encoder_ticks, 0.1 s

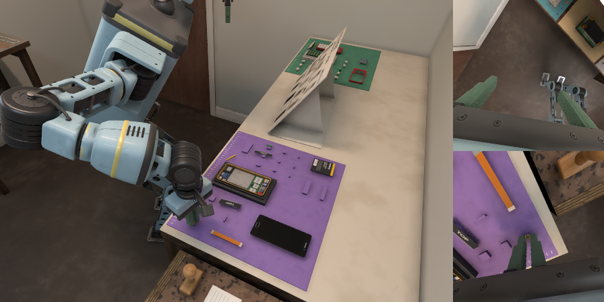R joints 89 120 -78 124 -85 67 -133, 247 -562 21, 0 0 -100, -68 -74 0, 9. L joints 48 103 7 123 113 -102 35, 345 429 209, 0 0 -100, 0 -100 0, 110. Torso joints 331. Base. Camera 332 -1022 689, 0 74 -68, 100 0 0
3066,3419,1165,3456,1078,2816,532,9,2597,3218,2122,3451,3337,892,2442,110,331,0,0,2048

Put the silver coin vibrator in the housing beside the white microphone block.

3066,3421,1171,3457,1082,2820,531,8,2597,3218,2121,3451,3337,892,2442,110,331,0,0,2048
